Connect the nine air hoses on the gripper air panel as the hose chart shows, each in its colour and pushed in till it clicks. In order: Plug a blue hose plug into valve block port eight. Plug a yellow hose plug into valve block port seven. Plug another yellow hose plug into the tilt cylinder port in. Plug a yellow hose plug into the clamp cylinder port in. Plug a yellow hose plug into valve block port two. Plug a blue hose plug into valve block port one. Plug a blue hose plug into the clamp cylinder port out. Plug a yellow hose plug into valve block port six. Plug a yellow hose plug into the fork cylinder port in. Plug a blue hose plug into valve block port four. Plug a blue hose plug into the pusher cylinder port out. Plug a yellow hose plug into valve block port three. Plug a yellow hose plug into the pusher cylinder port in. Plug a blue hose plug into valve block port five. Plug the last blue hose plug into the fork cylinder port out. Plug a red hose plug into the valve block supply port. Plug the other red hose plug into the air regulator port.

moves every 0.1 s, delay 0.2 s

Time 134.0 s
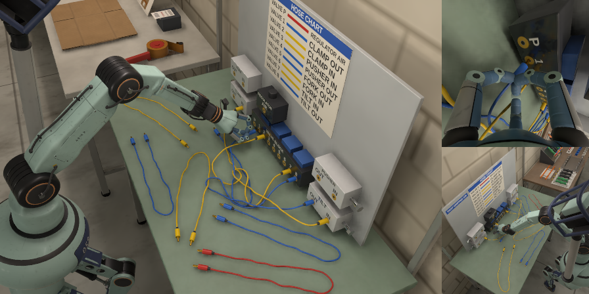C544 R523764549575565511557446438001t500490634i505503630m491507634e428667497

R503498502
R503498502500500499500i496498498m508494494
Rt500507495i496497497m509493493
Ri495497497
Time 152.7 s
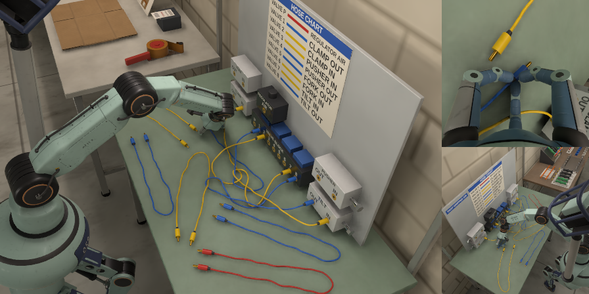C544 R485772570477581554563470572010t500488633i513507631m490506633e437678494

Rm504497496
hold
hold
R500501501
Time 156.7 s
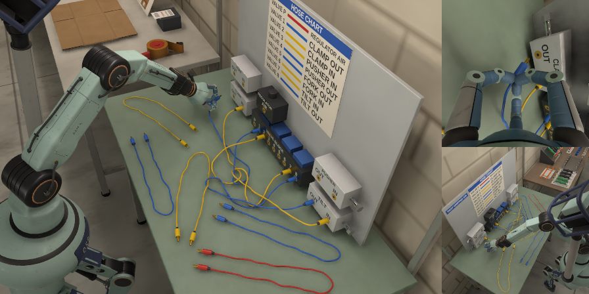C544 R491760594557570543581462454002t500491633i506504630m492507634e417665509

R502503504500513500500m508493493
R504503505501512500500
R507505507501511499500
R510505508501508499500
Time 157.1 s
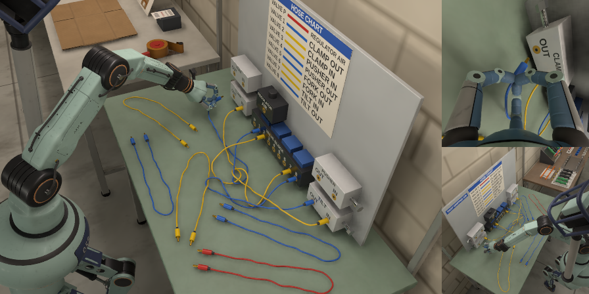C544 R492761596564570530570462439002t500491633i506504630m493507634e415669514

R511505508502505499500
R511504506
R508503504501501499500
R505502503
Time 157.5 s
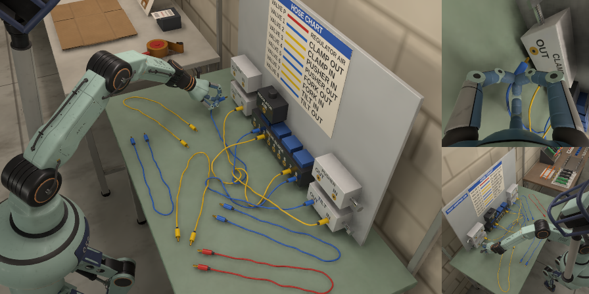C544 R495763598568570524562463431002t500491633i506504630m493507634e416675519

R503501502501500499500
hold
hold
hold
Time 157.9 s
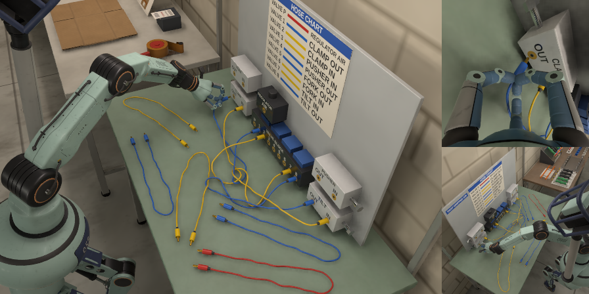C544 R498764600569569523561463429002t500491633i506504630m493507634e417678520

R501499501500502500500m507492494
R502498503500504500500t500506496i498498499m507493494
R501497505499505500500i498499499
R501497505499506499500
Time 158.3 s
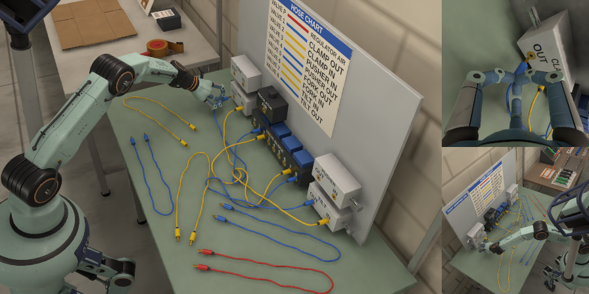C544 R499764600570568523559464428002t500491633i506504630m493507634e417679520

R501497505500506499500
R502499503500504500500
R503501500500502500500m506493494
R504503498
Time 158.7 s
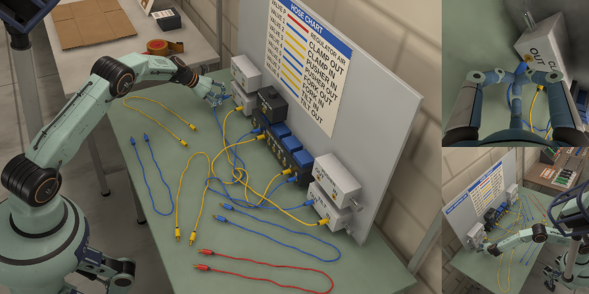C544 R499763602571568516553463424002t500491633i506504630m493507634e416682523

R504504498
R504504499
R503503499
R504501500m507493494
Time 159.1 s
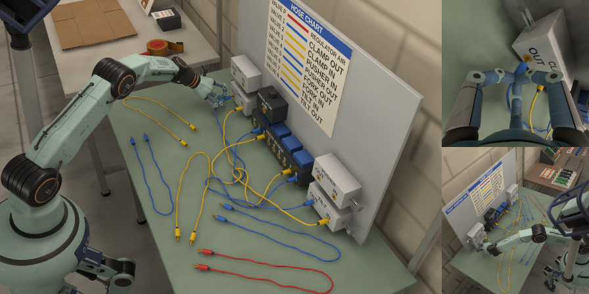C544 R501764601572568516552463423002t500491633i506504630m492507634e417684523

R505500501i497498498m508492493
R505499502t500507496m509492493
R501501500
hold
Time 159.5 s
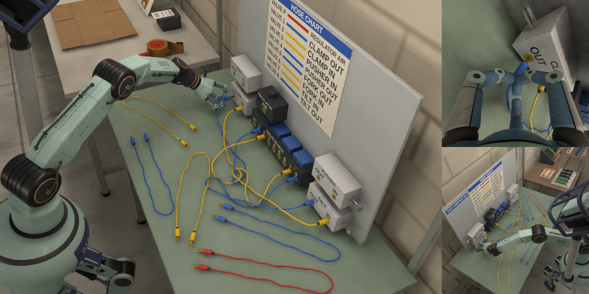C544 R501765601571568516552463423002t500491633i506504630m492507634e417685524

Rt500507495i496498498
hold
hold
hold
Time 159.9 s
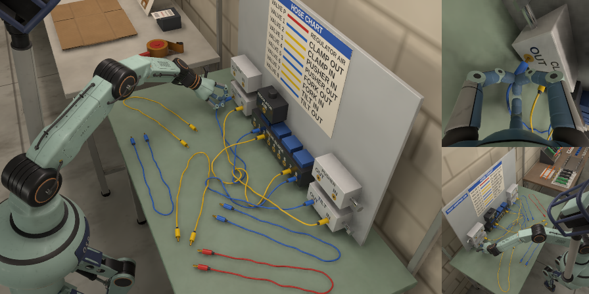C544 R502765601572568516552463423002t500491634i506504630m493508634e417685523

Rt500506496i498499499m506493494
R501500500
R502499500
R503498501501500500500
R503498502i498498499m507493494
R504498502t500507495i497498498m508492493
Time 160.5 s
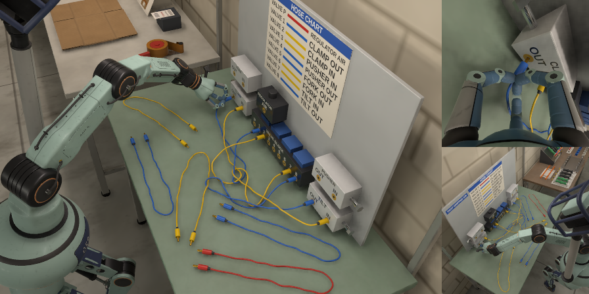C544 R502765601572568516552463423002t500491634i506504630m493508634e417685523

Ri496497497m509492492
hold
R501501500
hold
